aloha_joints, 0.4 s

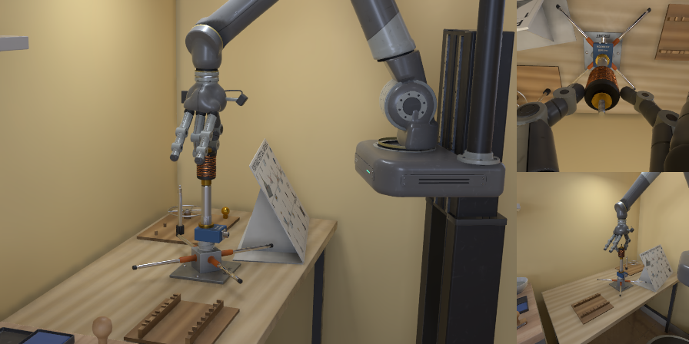R joints 6 17 -6 113 -14 58 -97, 532 -95 313, 0 0 -100, 38 93 0, 49, tips 0 -38 176, 30 122 160, 0 35 178, -30 124 157. Torso joints 788. Base. Camera 543 1617 656, -8 -97 -22, -100 8 2
[0.113, 0.303, -0.098, 1.964, -0.236, 1.019, -1.685, 0.32, 0.000, -0.038, 0.176, 0.030, 0.122, 0.160, 0.000, 0.035, 0.178, -0.030, 0.124, 0.157, 0.788, 0.000, 0.000, 0.000]

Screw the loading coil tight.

[0.094, 0.305, -0.120, 1.965, -0.227, 1.017, -1.645, 0.20, 0.000, -0.032, 0.175, 0.030, 0.123, 0.158, 0.000, 0.027, 0.177, -0.030, 0.123, 0.159, 0.789, 0.000, 0.000, 0.001]
